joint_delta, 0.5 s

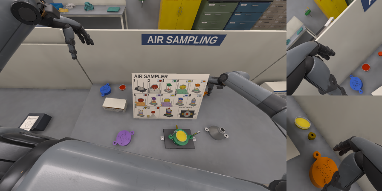R joints 46 64 -55 79 89 -42 -18, 667 -336 73, -1 0 -100, 83 55 0, 96, tips 17 -12 122, 29 107 123, 6 107 125, -13 40 67. L joints 5 81 27 130 81 -92 37, 471 359 411, 0 1 -100, -100 1 0, 96, tips 17 13 122, 29 -106 123, 6 -107 125, -18 -107 121. Torso joints 767. Base. Camera 122 15 632, 57 12 -81, 20 -98 0

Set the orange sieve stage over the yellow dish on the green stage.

R503480499476500505485500t500500500i500500500m500500500r500500500 L500500500499500500500500 B500500500
